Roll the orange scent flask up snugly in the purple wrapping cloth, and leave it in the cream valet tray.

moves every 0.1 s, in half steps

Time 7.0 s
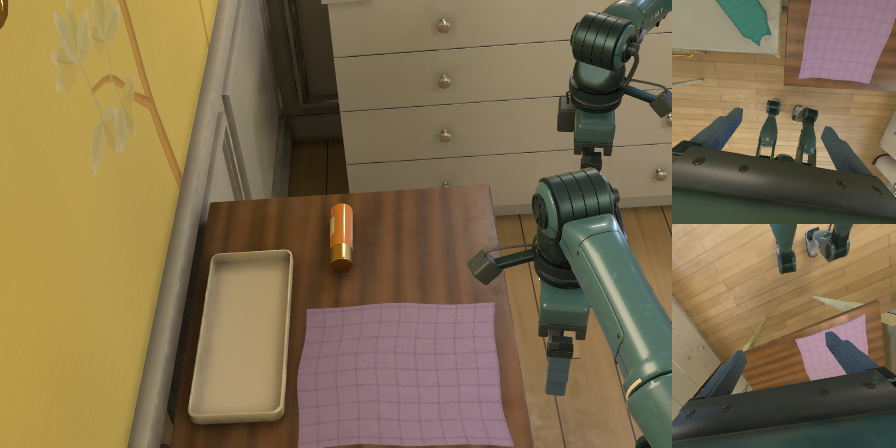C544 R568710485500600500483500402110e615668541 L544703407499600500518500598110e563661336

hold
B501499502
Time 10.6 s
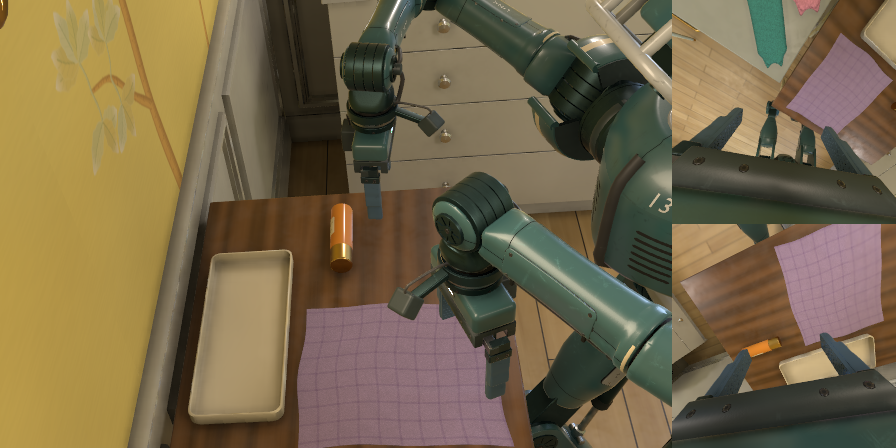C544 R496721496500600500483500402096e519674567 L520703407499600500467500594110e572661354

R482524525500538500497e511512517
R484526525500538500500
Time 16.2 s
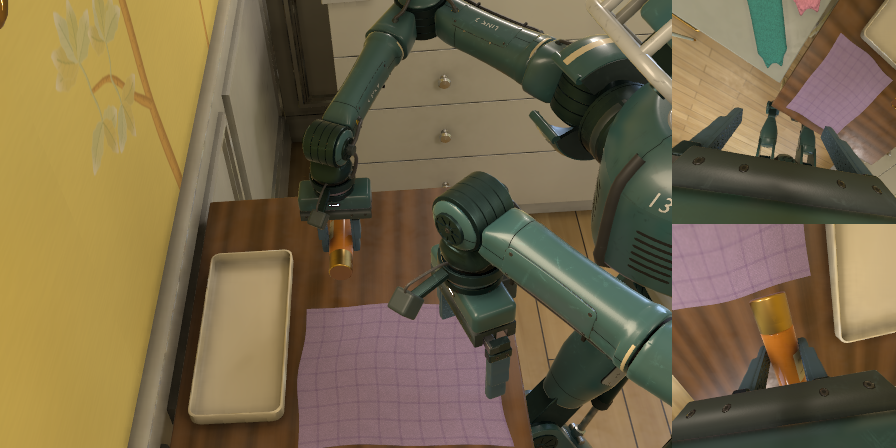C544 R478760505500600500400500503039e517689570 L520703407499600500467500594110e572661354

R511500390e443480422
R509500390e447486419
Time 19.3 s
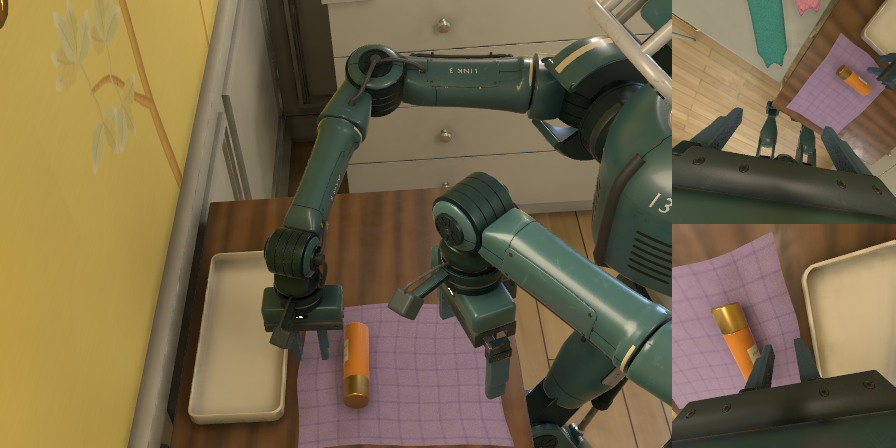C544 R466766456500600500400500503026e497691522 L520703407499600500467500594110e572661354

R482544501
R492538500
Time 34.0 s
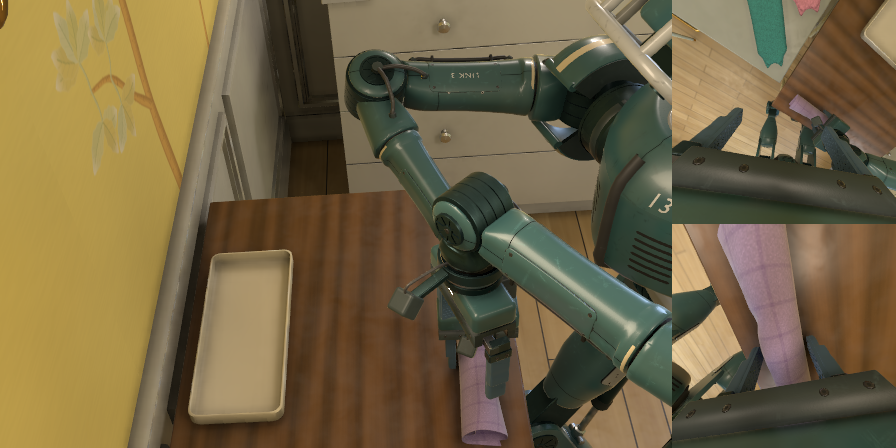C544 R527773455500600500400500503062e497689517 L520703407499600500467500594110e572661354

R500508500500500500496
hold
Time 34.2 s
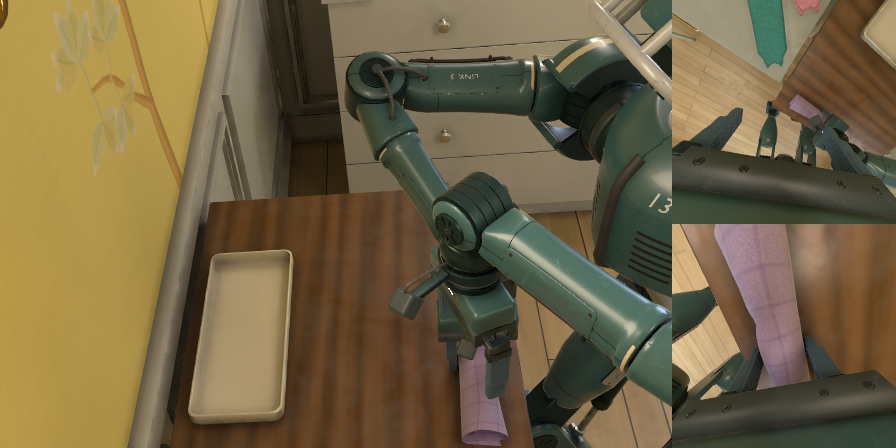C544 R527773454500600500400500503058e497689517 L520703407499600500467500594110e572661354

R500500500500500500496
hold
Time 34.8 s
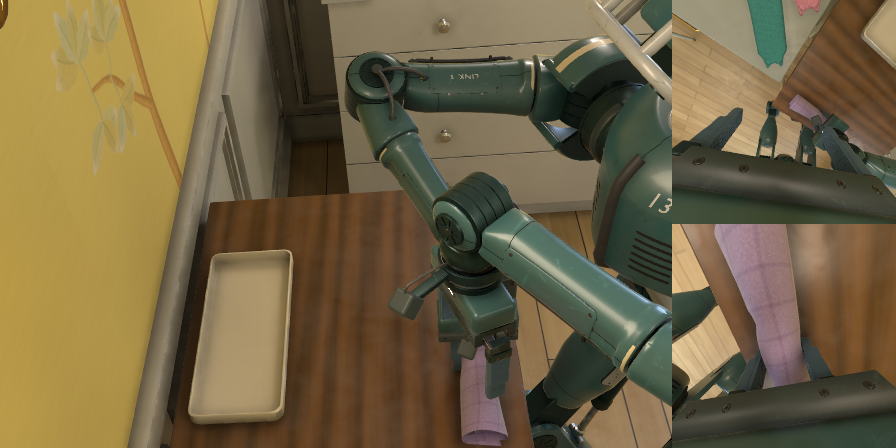C544 R527773454500600500400500503046e497690517 L520703407499600500467500594110e572661354

R500500500500500500496
hold
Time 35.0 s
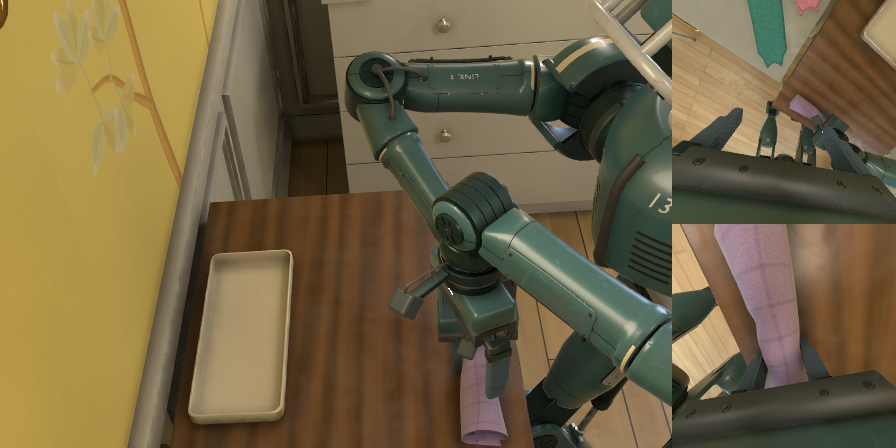C544 R527773454500600500400500503041e497690517 L520703407499600500467500594110e572661354

R500498500500500500496
hold
R500500500500500500496
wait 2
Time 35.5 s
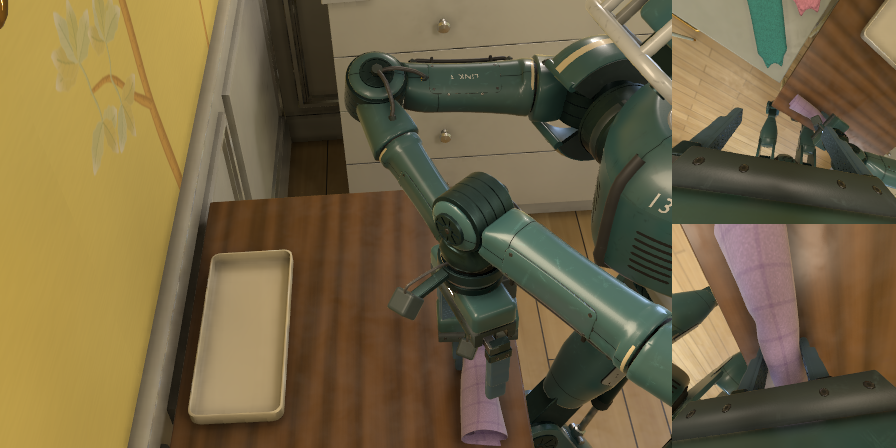C544 R527773454500600500400500503041e497690517 L520703407499600500467500594110e572661354

R490482503
R475462508
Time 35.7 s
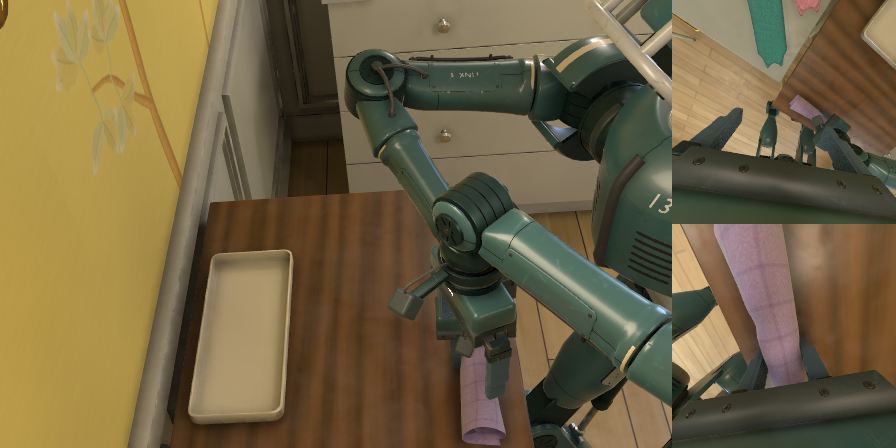C544 R526771455500600500400500503041e497689517 L520703407499600500467500594110e572661354

R459440511
R445432517
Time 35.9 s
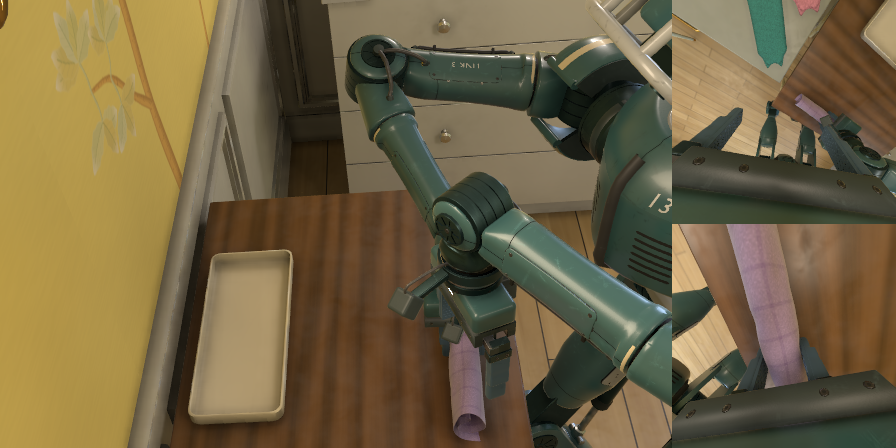C544 R521765456500600500400500503041e497686522 L520703407499600500467500594110e572661354

R426442523
R410460530e512482559
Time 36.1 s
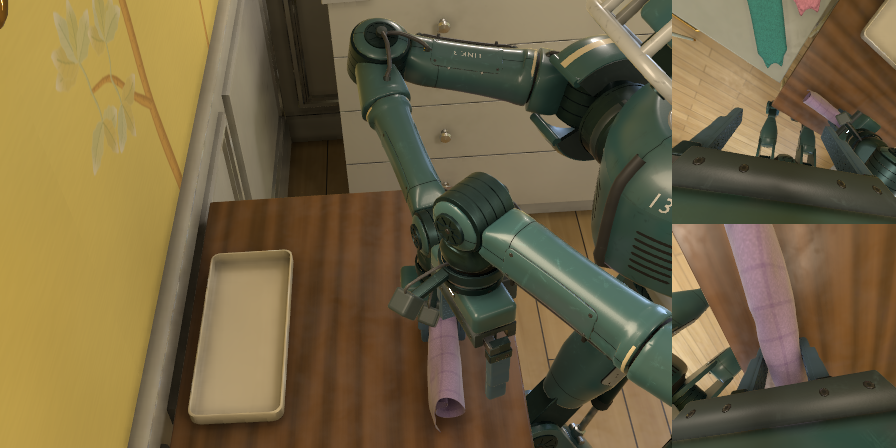C544 R513759459501600500400501503041e498683528 L520703407499600500467500594110e572661354

R400482534e511494551
R392494533500498502500e509502547
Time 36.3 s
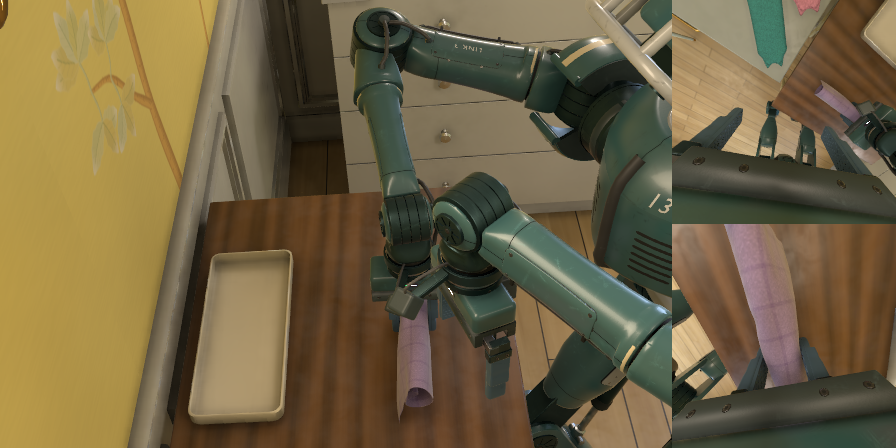C544 R503757463501600500400501503041e500682534 L520703407499600500467500594110e572661354

R390502535
R389502537
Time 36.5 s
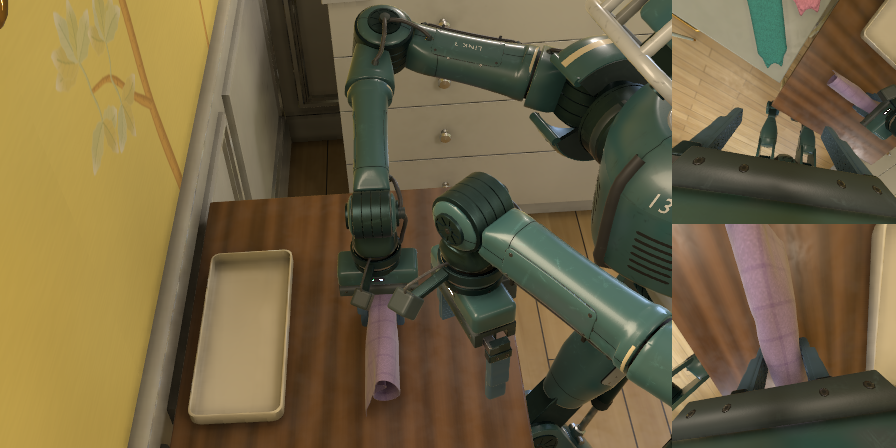C544 R491758466501600500400501502041e500683537 L520703407499600500467500594110e572661354

R389502537
R392500535
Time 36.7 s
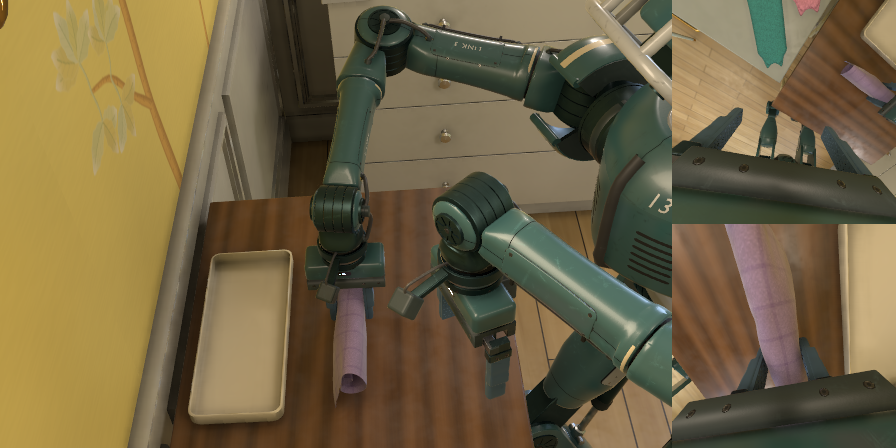C544 R480758470501600500400501502041e501685540 L520703407499600500467500594110e572661354

R394500533500498500500
R402500532
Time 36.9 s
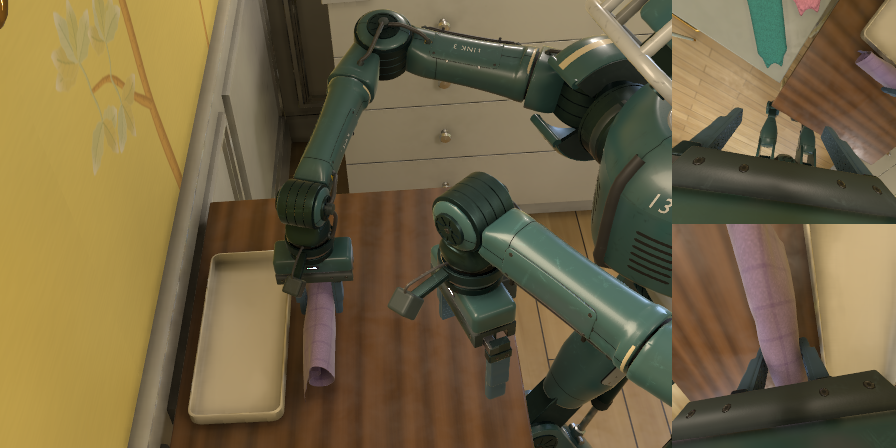C544 R469758474501600500400501501041e500687540 L520703407499600500467500594110e572661354

R424500525502498502500
R445500517
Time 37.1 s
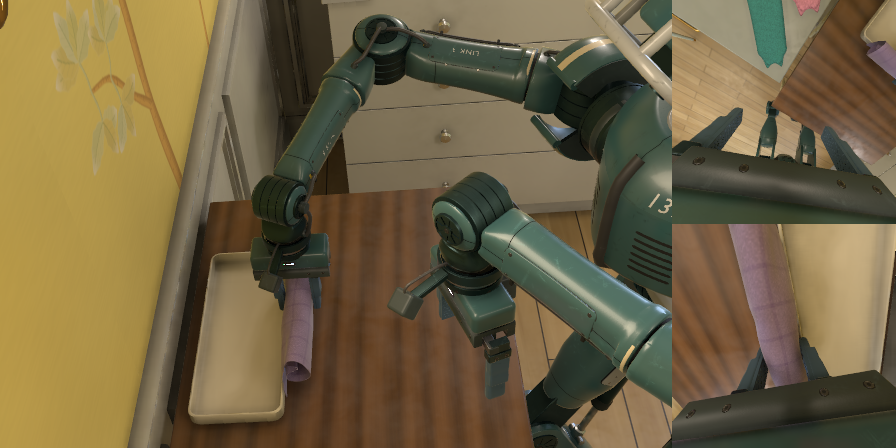C544 R461758476501600500400501501041e500688539 L520703407499600500467500594110e572661354

R472498506
hold
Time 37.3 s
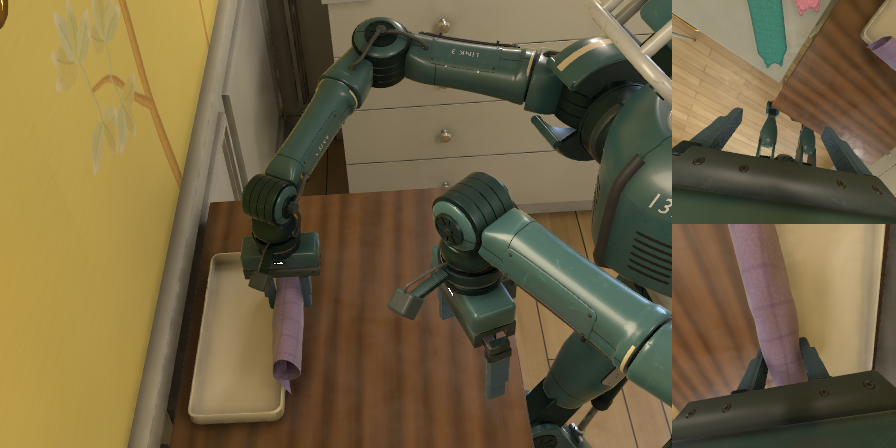C544 R459758477501600501400501501041e499688538 L520703407499600500467500594110e572661354

R500498498
hold
hold
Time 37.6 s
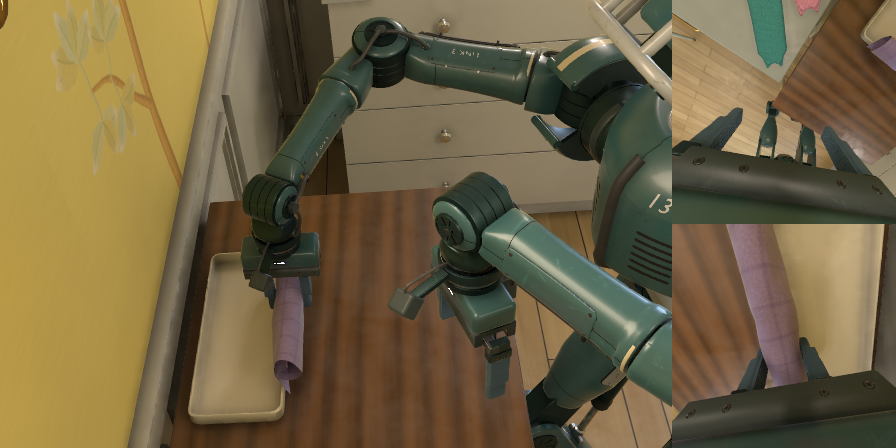C544 R459758477500600501400500501041e499688538 L520703407499600500467500594110e572661354

R486508501
R470520500
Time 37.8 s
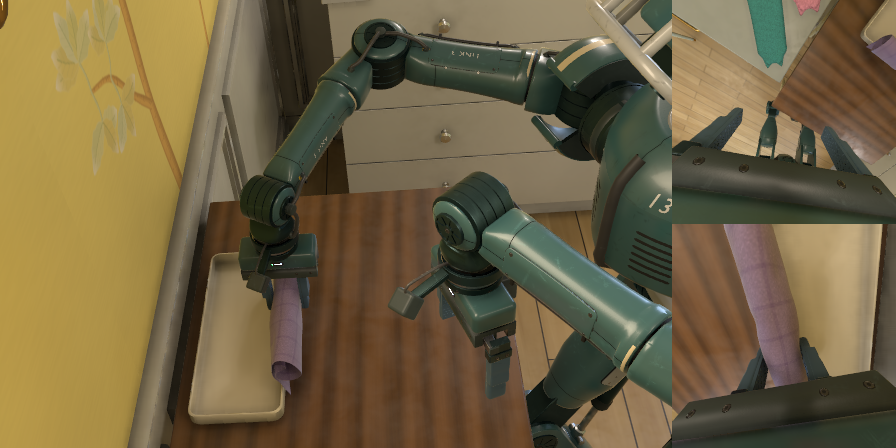C544 R457759477500600501400500501041e499689537 L520703407499600500467500594110e572661354

R456530501
R448532501
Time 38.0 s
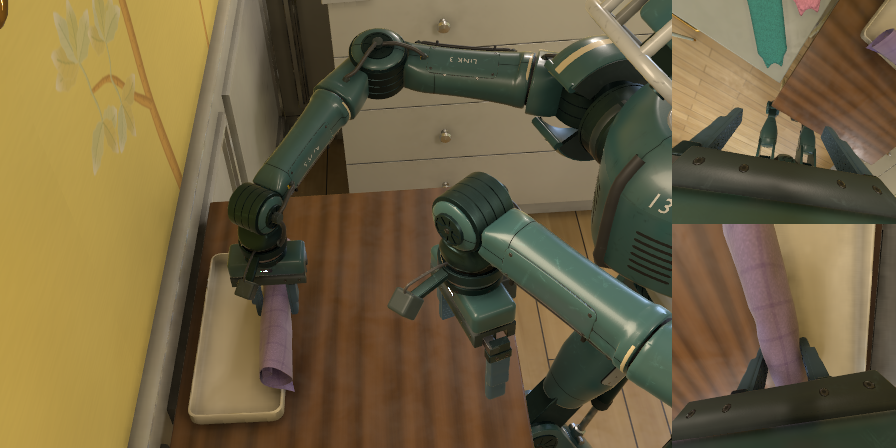C544 R452763477501600501400501501041e498691534 L520703407499600500467500594110e572661354

R450530501
R454528499
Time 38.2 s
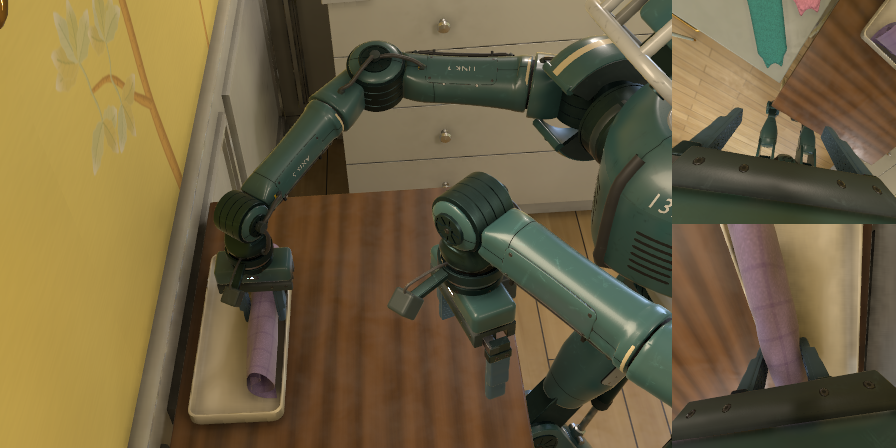C544 R447766477501600500400501501041e497694531 L520703407499600500467500594110e572661354

R458526499
R460526502
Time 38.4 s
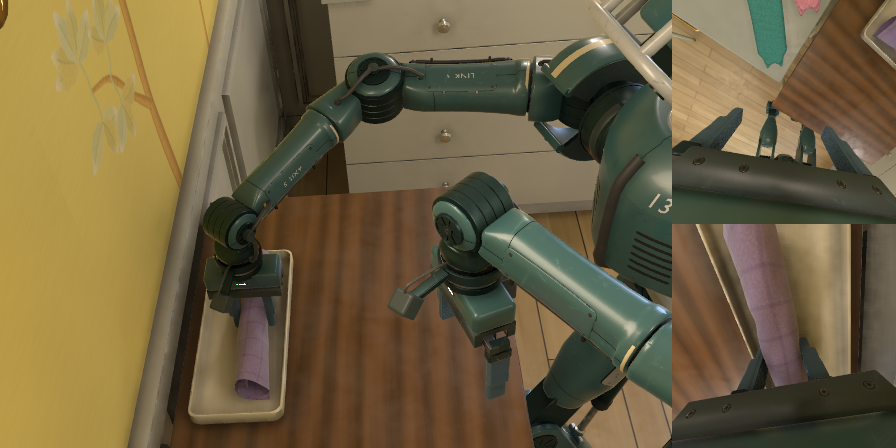C544 R443769477501600500400501501041e497697527 L520703407499600500467500594110e572661354

R466522502
R472516500
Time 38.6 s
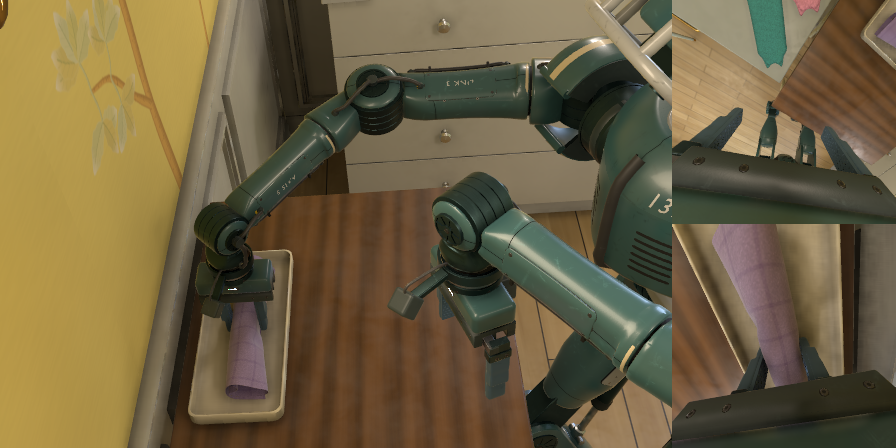C544 R439771477501600500400501501041e496699523 L520703407499600500467500594110e572661354

R484508499
hold
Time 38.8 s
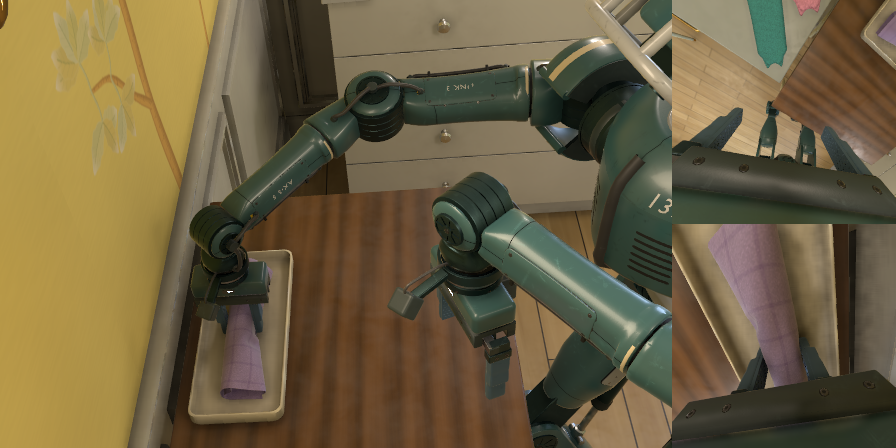C544 R438772477501600500400501501041e496700521 L520703407499600500467500594110e572661354

hold
R498500500
R498500500500500500520
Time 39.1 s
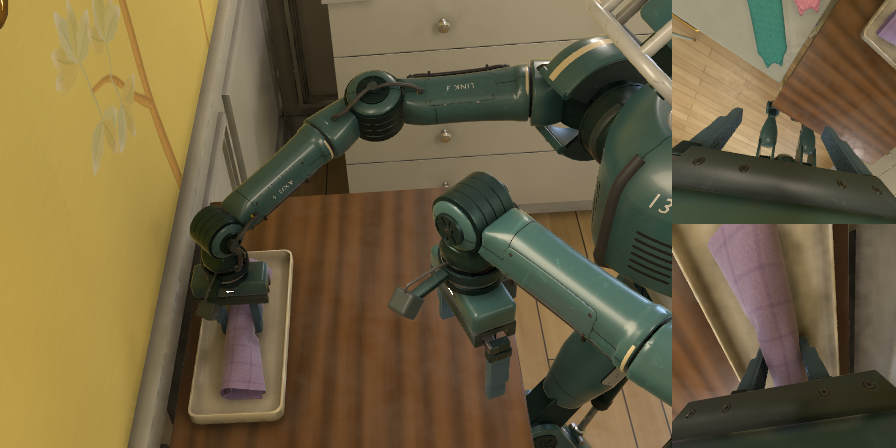C544 R438772477501600500400501501041e496700521 L520703407499600500467500594110e572661354

hold
hold
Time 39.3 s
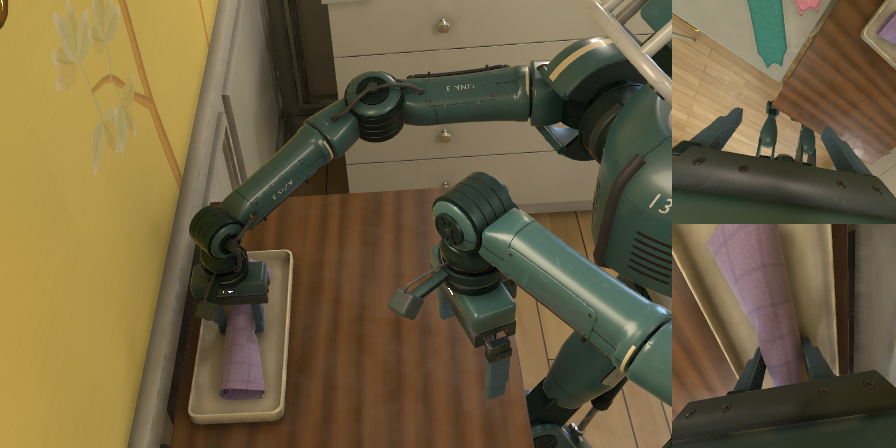C544 R438772477501600500400501501052e496701520 L520703407499600500467500594110e572661354

hold
hold
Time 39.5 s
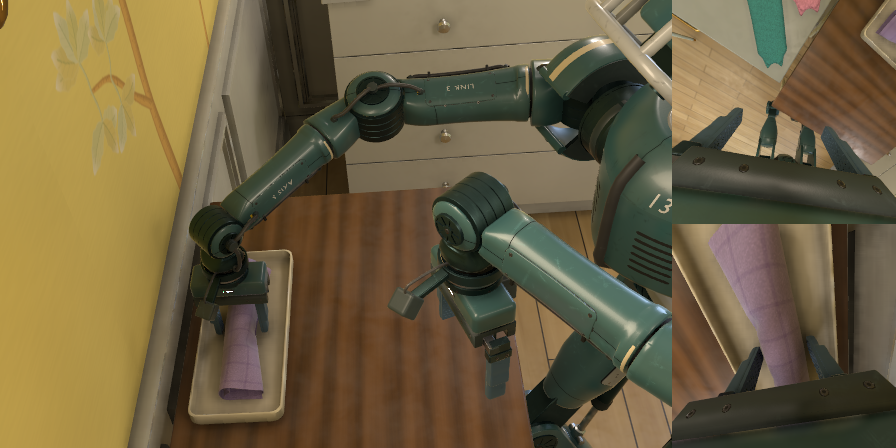C544 R438772477501600500400501501061e496701520 L520703407499600500467500594110e572661354

hold
R500492500
R500472500
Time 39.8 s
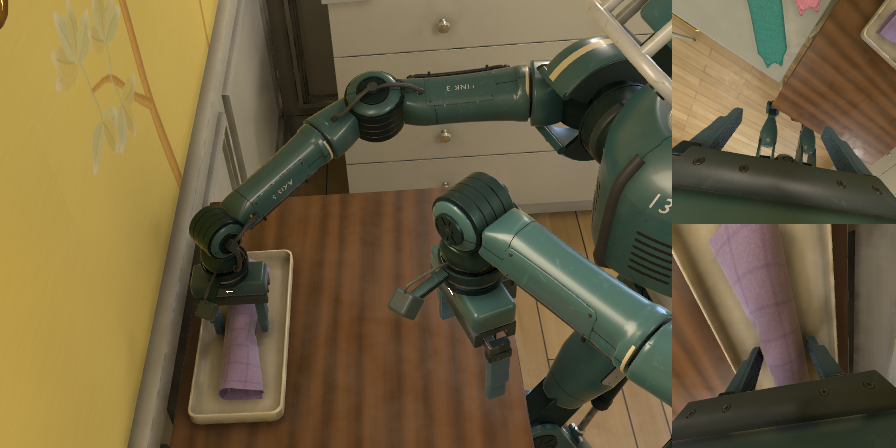C544 R438772477501600500400501501061e496700521 L520703407499600500467500594110e572661354

R500448500
R500430500e502456506
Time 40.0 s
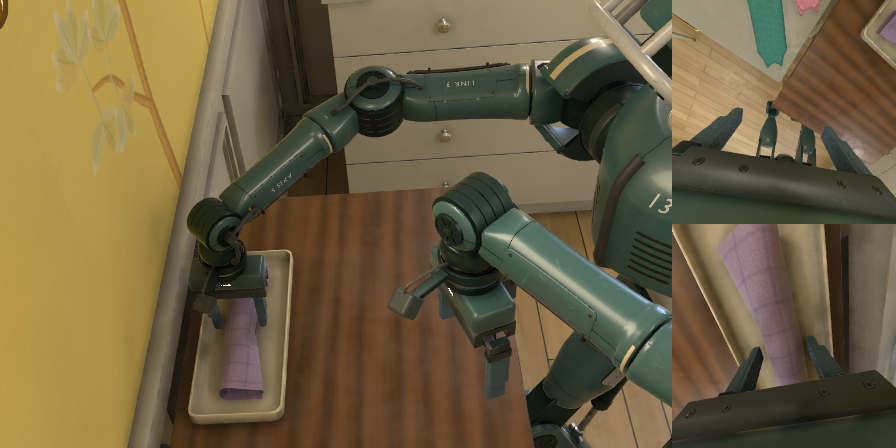C544 R438767477501600500400501501061e496698521 L520703407499600500467500594110e572661354

R512422503500500500505e505452522
R535418510e509448549
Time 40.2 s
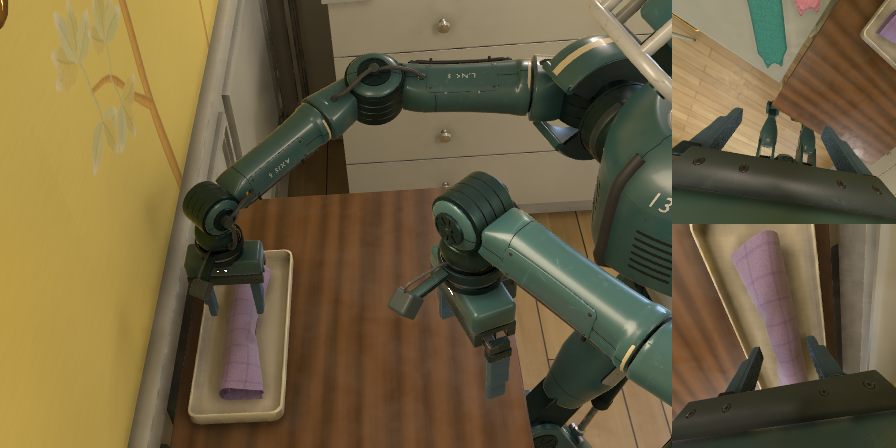C544 R438758477500600500400500501062e496692523 L520703407499600500467500594110e572660354

R561426520500500500513e515448573
R583438525
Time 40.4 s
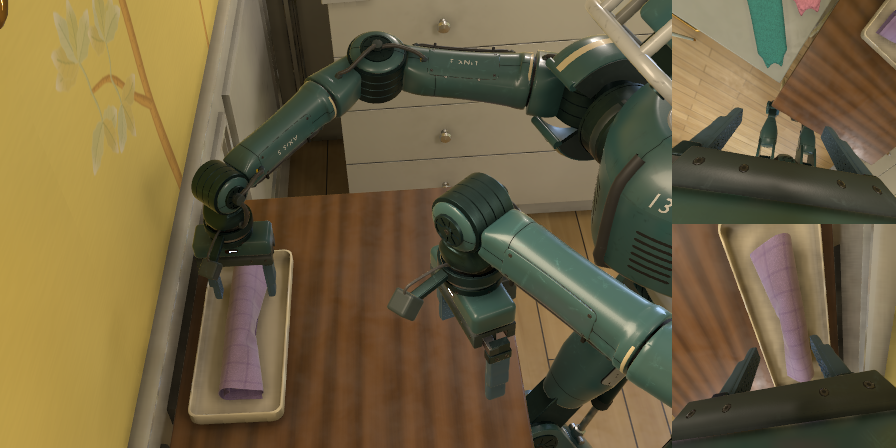C544 R444750479500600500400500501075e498687531 L520703407500600500467500594110e572661354

R590456528500500498505
R583466525
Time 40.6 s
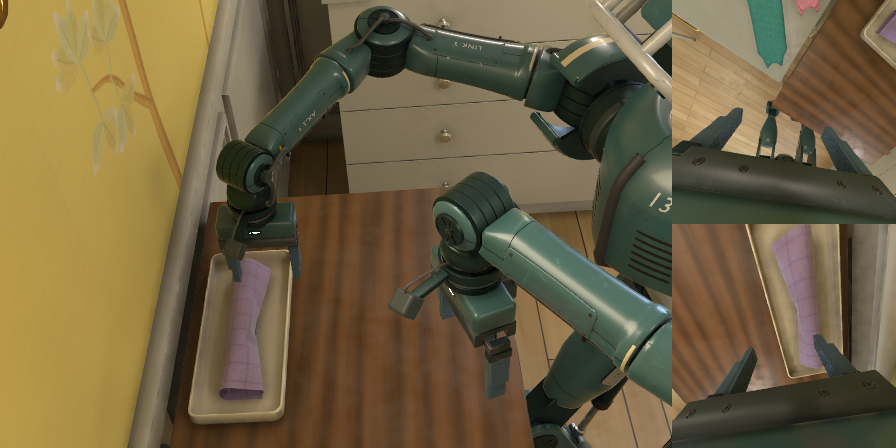C544 R454745482500600500400500501080e501683540 L520703407499600500467500594110e572660354

R561476518
R532490508
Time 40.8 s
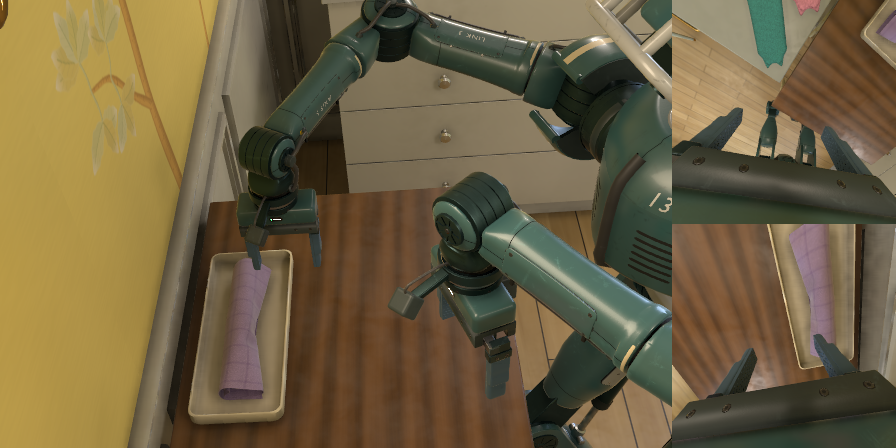C544 R460742484500600500400500501080e503681545 L520703407499600500467500594110e572660354

R510498503
hold
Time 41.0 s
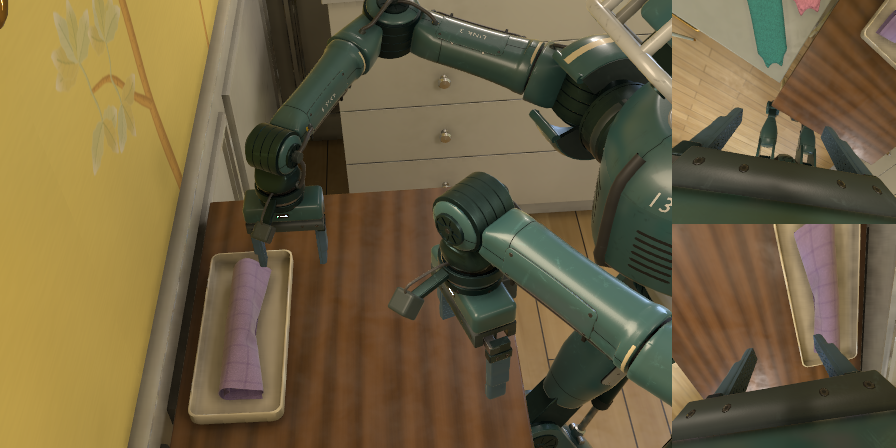C544 R462742484500600500400500501080e504681546 L520703407499600500467500594110e572660354

hold
hold
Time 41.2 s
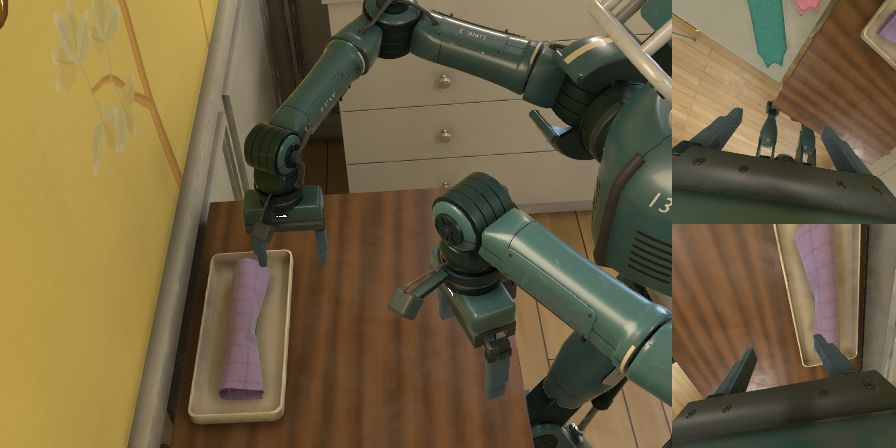C544 R462742484500600500400500501080e503681546 L520703407499600500467500594110e572660354

hold
hold
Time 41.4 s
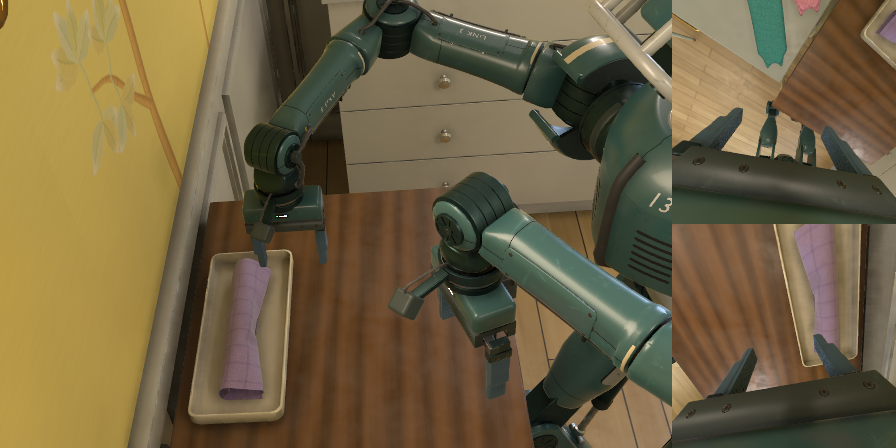C544 R462742484500600500400500501080e503681546 L520703407499600500467500594110e572660354

hold
hold
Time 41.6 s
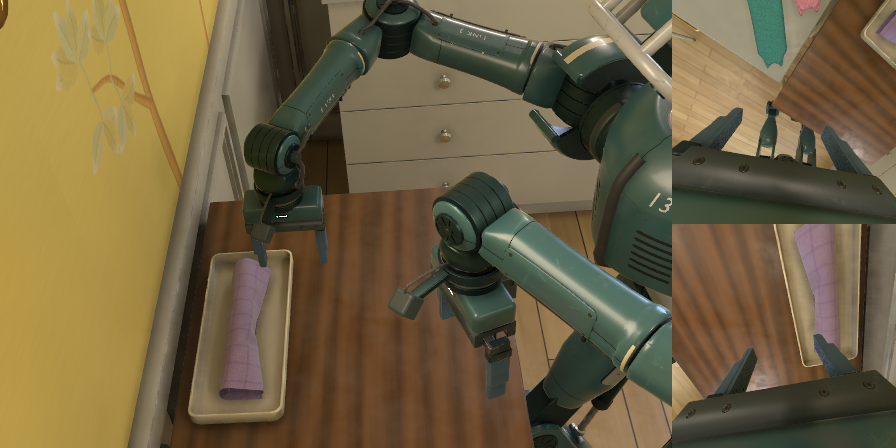C544 R462742484501600500400500501080e503681546 L520703407499600500467500594110e572660354

hold
hold
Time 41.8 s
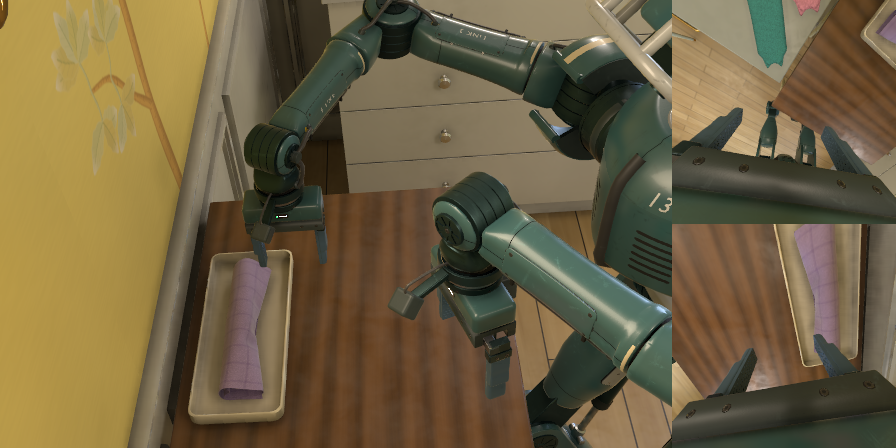C544 R462742484501600500400501501080e503681546 L520703407499600500467500594110e572660354

done
